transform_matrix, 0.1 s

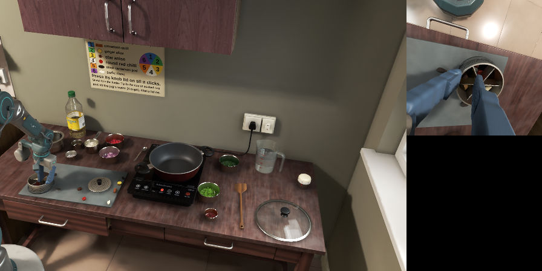R 569 -97 72, 9 17 -98, 46 87 19, 26. Base. Camera -802 -441 1142, 81 -24 -54, -25 -97 5
matrix: -0.884 0.458 0.093 0.569 0.467 0.868 0.171 -0.097 -0.002 0.195 -0.981 0.072; gripper: 0.026
base: 0.000 0.000 0.000

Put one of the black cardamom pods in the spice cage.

matrix: -0.886 0.455 0.086 0.610 0.463 0.872 0.160 -0.110 -0.002 0.182 -0.983 0.084; gripper: 0.029
